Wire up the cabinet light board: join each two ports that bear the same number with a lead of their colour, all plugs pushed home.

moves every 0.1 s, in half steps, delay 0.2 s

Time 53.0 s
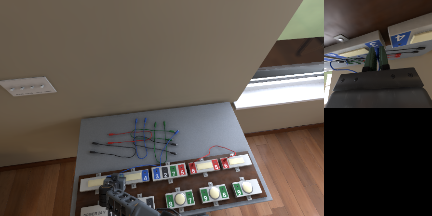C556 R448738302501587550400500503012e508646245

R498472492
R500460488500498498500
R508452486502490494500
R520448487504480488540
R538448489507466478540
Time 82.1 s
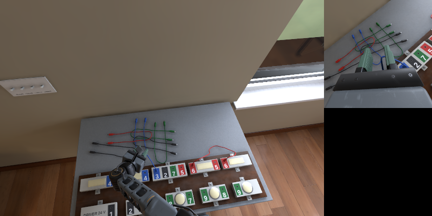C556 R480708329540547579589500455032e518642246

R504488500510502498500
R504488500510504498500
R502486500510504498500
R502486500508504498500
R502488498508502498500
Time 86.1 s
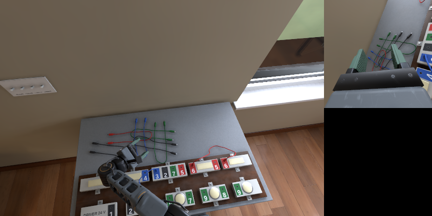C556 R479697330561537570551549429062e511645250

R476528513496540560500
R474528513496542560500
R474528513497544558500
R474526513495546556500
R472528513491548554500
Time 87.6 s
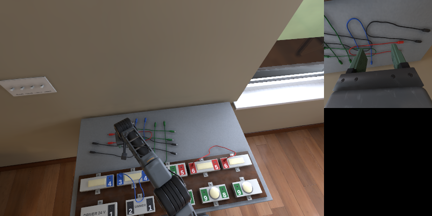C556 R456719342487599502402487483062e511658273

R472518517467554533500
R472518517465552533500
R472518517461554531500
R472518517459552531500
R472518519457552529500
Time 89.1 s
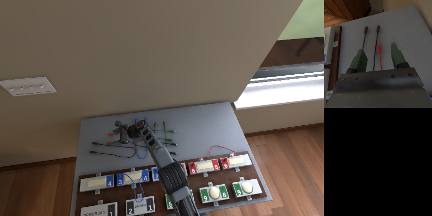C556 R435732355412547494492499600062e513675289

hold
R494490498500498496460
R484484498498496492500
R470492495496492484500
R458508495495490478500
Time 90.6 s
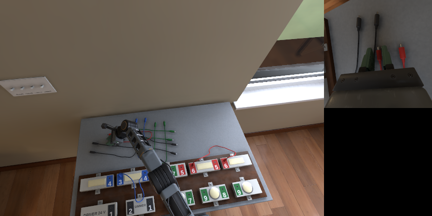C556 R424746354431570484490513599022e502694292

hold
R500504500500500500478
hold
hold
hold
hold
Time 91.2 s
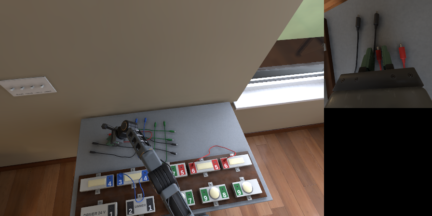C556 R424746354430570485490512599020e502693292

hold
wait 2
R496494496
R490486492
R478472483
R469466475
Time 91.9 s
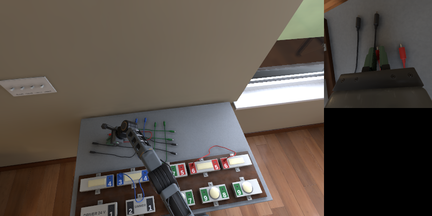C556 R424746354430570484490512599011e502693292

R457468467
R449474459
R445478457
R445476457
R457466465502502502500
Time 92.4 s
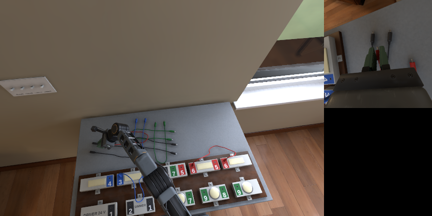C556 R413738345431570484490512599011e498689287

R473448475504504502500
R498420490506508504500
R520400503510510506500
R534384513512512508500
R540380517514514510500
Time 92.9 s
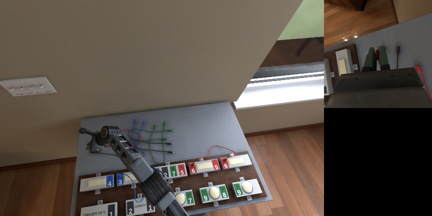C556 R406723339428569490495508600011e496680281

R542376517518514512500
R540374517520514512500
R538374517520514514500
R536376517520514514500
R536374517522514517500
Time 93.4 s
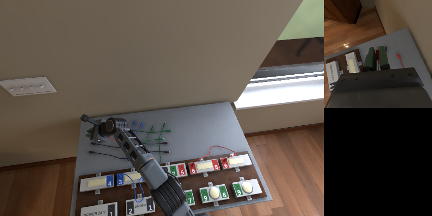C556 R417689343421560511508493599011e507660272

R534372517524514517500
R530372515526512519500
R526370513526512519500
R520368510527510521500
R516372510527510521500
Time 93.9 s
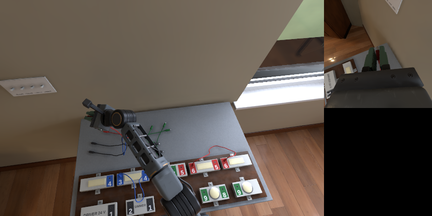C556 R426654347415542532523474594011e516650264

R514384508526508519500
R510402504522506517500
R508422504518506514500
R506438504514504512500
R504444504514504512500
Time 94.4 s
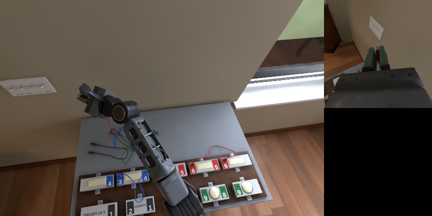C556 R430623349413518546535458584011e518648263

R504450502514504510500
R502454500512502510500
R500458500512502510500
R500468502508500506500
R500480500506500504500
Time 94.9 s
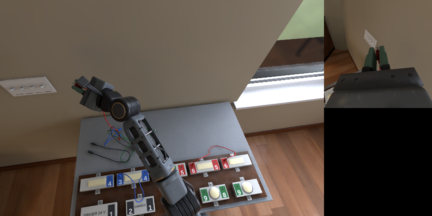C556 R431608349413503550543452577011e516650265

hold
hold
R500498500
hold
hold
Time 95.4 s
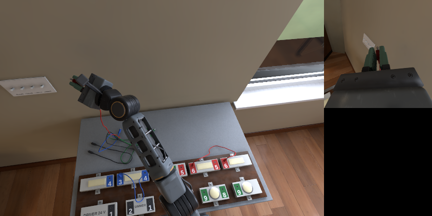C556 R431605349414499550544451575011e515652266

hold
hold
hold
hold
hold
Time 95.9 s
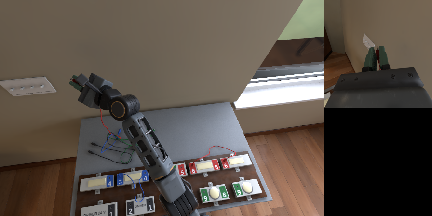C556 R431605349414499550544451575011e515652267

hold
hold
hold
hold
hold
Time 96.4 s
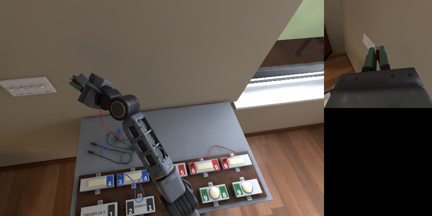C556 R431605349414499550544451575011e515652267

hold
hold
hold
hold
hold
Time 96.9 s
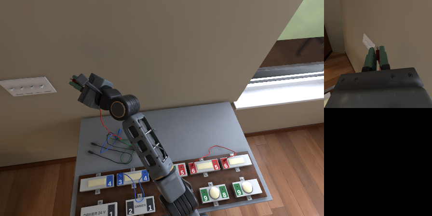C556 R431605349414499550544451575011e515652267

hold
hold
hold
hold
hold
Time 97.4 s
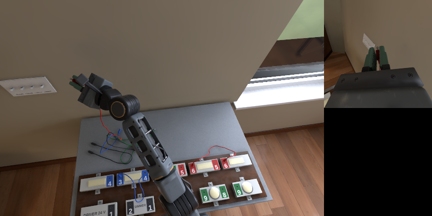C556 R431605349414499550544451575011e515652267

hold
hold
hold
hold
R504496500500502502500
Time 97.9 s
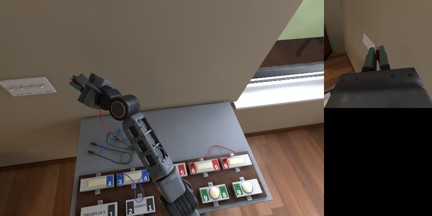C556 R431605349414499550544451575011e515652267

R508490500502502502500
R516478502504504504500
R522470505506508506500
R528464503506510508500
R530462503508510510500
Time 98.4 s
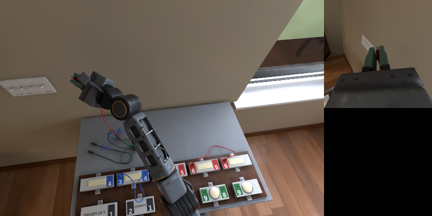C556 R433601350415496552547451573011e515651266

R530462505508510510500
R530460505508510510500
R530460503510510510500
R530460505510510510500
R530460505508508510500
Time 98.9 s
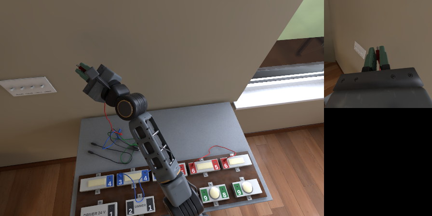C556 R441591351421484559558451564011e518649264

R530460505510508510500
R530460503510510510500
R530460503510510512500
R530460503512510512500
R530462505512510512500
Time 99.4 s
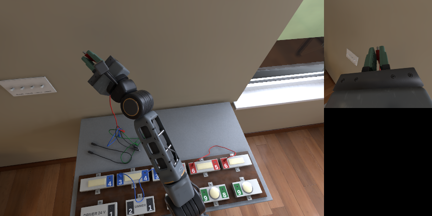C556 R450580352429471564568452554011e519649265

R528464503512508512500e496514516
R524466503510508510500e494516520
R518476502508506508500e494512516
R510484500e498506508
R504494500502502502500e498504504
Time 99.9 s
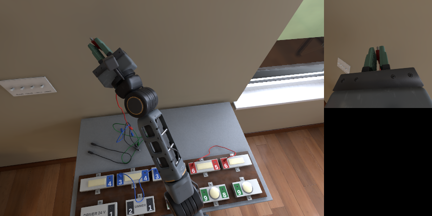C556 R457570353438458566578454544011e519651267

R502498500e500502502
Re500502500
hold
hold
hold
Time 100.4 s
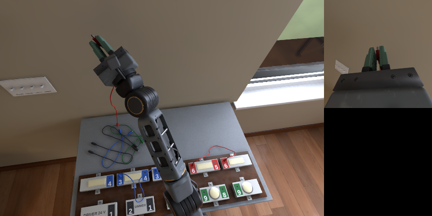C556 R458569353439456566579455542011e518652269

hold
hold
hold
hold
hold
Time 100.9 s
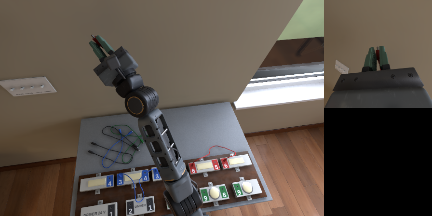C556 R458569353439456566579455542011e518652269

hold
hold
hold
hold
hold
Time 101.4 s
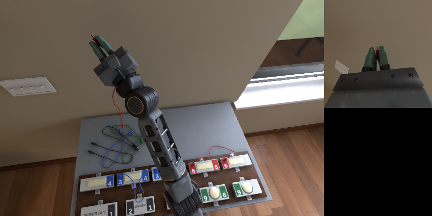C556 R458569353439456566579455542011e518652269

hold
hold
hold
hold
hold
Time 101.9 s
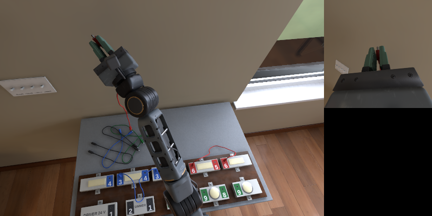C556 R458569353439456566579455542011e518652269

hold
hold
hold
hold
hold
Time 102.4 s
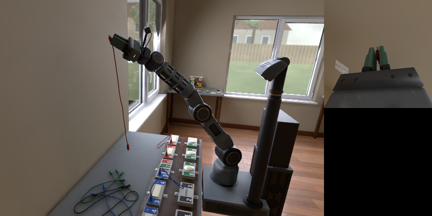C517 R453496456418456465487455588011e553578484

hold
hold
hold
hold
hold
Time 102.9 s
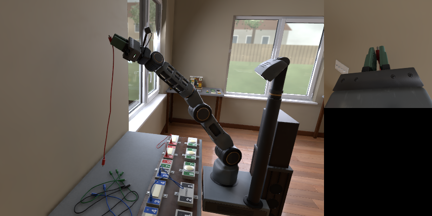C517 R453496456418456465487455588011e553578484

hold
hold
hold
hold
hold
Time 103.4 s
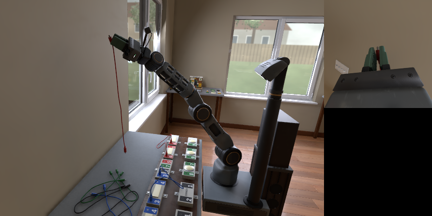C517 R453496456418456465487455588011e553578484

hold
hold
hold
hold
hold
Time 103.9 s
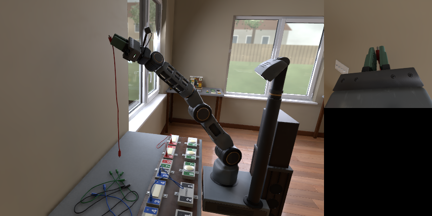C517 R453496456418456465487455588011e553578484

hold
hold
hold
hold
hold
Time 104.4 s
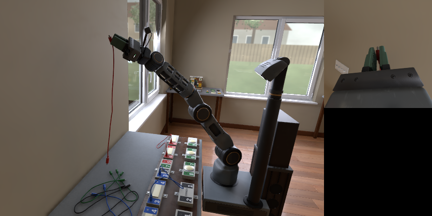C517 R453496456418456465487455588011e553578484

hold
hold
hold
hold
hold
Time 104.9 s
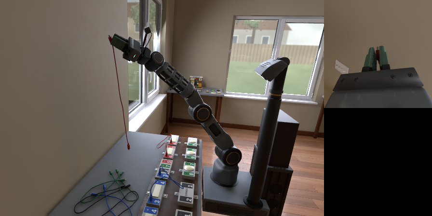C517 R453496456418456465487455588011e553578484

hold
hold
hold
hold
R500504500504500499500
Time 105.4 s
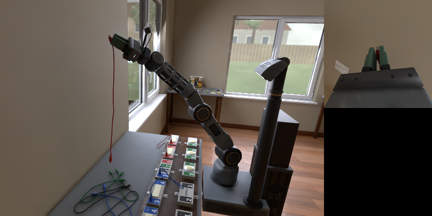C517 R453496456418456465487455588011e553578484

R500514500509502495500
R500530500520508491500
R500550500532512487500
R501572497545514483500
R502590499556514484500
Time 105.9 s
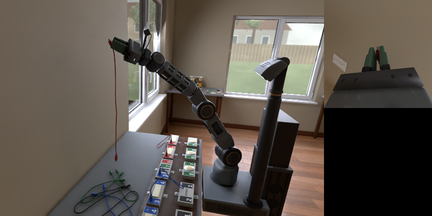C517 R453500456414463464488446583011e557575485

R504602499563514486500
R504612501570512488500
R506614498572506489500
R506614500572502489500
R506612500573498491500
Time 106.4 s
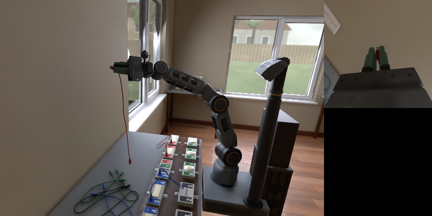C517 R454527455407496464488410542011e573567488

R508606499571494493500
R520594502570492496500
R532580506571490498500
R537570528573490497500
R533570554572492495500
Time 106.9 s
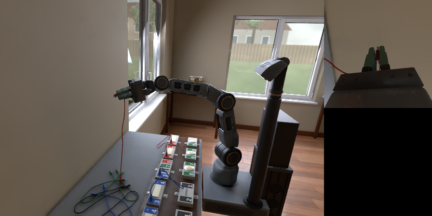C517 R457556456408525468483405475011e582564489

R527574582571494493500
R522580598571496491500
R518582606572496487500
R519582608570494483500
R519582608569492479500
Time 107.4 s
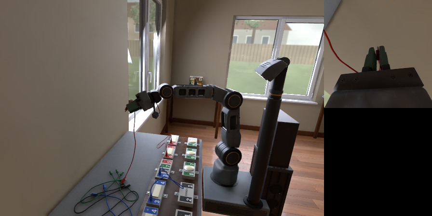C517 R465576475412546487482443419011e591563492

R519584608568490476500
R519584608566486470500
R521584607565484466500
R521582609561484463500
R521582609558482460500
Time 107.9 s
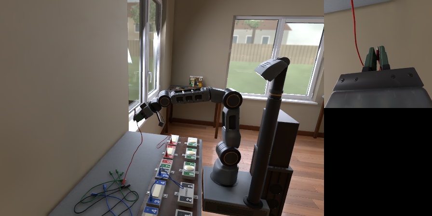C517 R470599504425565514488508401011e592563493

R521582609555480457500
R524582610553478455500
R523580608548476453500
R523580608544474448500
R524582610541472444500
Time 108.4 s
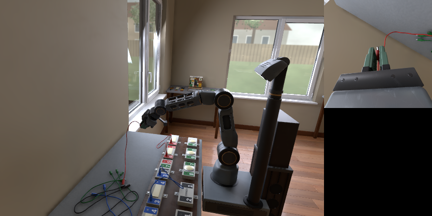C517 R477622534448576540520556420011e584564496

R521580609537472446500
R523576608532472445500
R522574611530470444500
R522572613528470444500
R523570615525470443500
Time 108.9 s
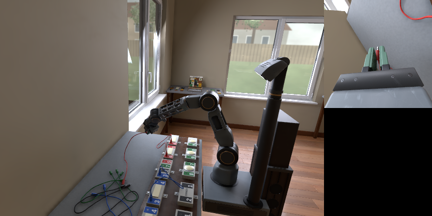C517 R484643563476579557569555453011e569570505

R523564615520474447500
R523562615518478452500
R522560613513488464500
R521558603508498479500
R517550577503502491500
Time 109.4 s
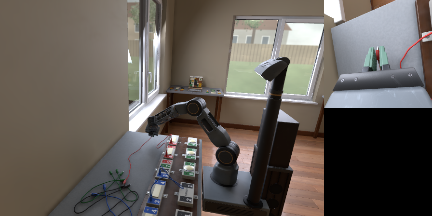C517 R490662595500572569597518482011e554583520

R511540551502506499500
R504526524
R499516509501502502515
hold
R500500500500500500500
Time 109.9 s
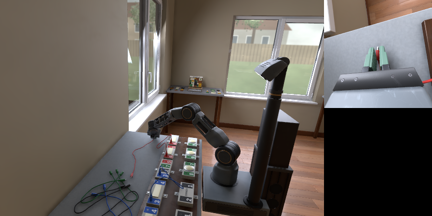C517 R494672610506570571597512480011e549594531

hold
hold
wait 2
R500494500
R499484498502500499536
R498462494509502495500
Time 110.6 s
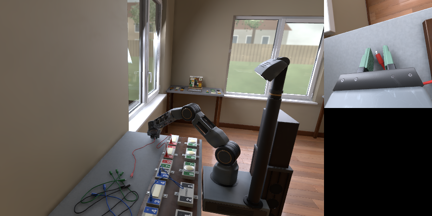C517 R494673610506570571597512480026e549594531

R495444485516502491500
R491440465525502486500
R489448453531502479500
R490474457527502480500
R493496471518500486500
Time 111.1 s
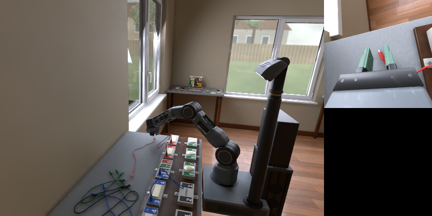C517 R493662606511561578598508480034e549591526

R498506486510500491500
hold
hold
hold
R501504504500496500460
